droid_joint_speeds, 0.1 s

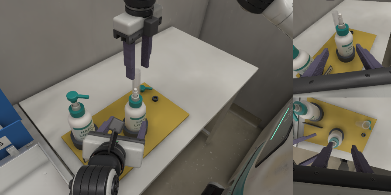R joints 111 2 -91 61 -72 100 53, 502 15 271, 0 0 -100, 12 -99 0, 57. L joints 16 57 -21 132 73 -51 171, 444 114 156, 48 -71 -52, -83 -56 0, 83. Torso joints 337. Base. Camera 196 332 627, 44 -52 -73, -73 -68 5

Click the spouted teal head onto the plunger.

[-0.23, 0.27, 0.01, -0.12, -0.27, -0.02, -2.18, 0.55, -0.05, -1.06, 1.42, 0.13, 0.05, -1.80, 0.04, 0.35, -0.005, 0.000, 0.000, 0.00]
